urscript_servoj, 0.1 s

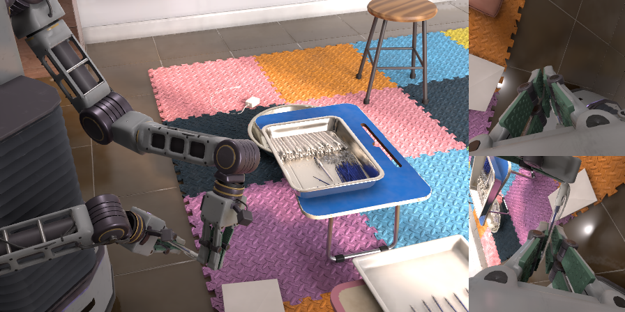R joints 33 17 -62 87 59 -54 -124, 503 143 414, 7 66 -75, -10 -74 -66, 8. L joints 26 5 -8 75 35 -99 4, 609 145 415, -5 -44 -90, -10 -89 44, 4. Torso joints 15. Camera 1121 -551 1252, -45 70 -56, 86 52 -3
servoj([0.5822, 0.2889, -1.0745, 1.5201, 1.0258, -0.9500, -2.1661]) # right
rq_move(236) # right
servoj([0.4496, 0.0934, -0.1363, 1.3063, 0.6104, -1.7233, 0.0699]) # left
rq_move(246) # left
set_torso([0.015])

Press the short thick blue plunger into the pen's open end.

servoj([0.5808, 0.2910, -1.0747, 1.5251, 1.0179, -0.9478, -2.1594]) # right
rq_move(255) # right
servoj([0.4595, 0.0910, -0.1370, 1.2901, 0.6090, -1.7174, 0.0674]) # left
rq_move(255) # left
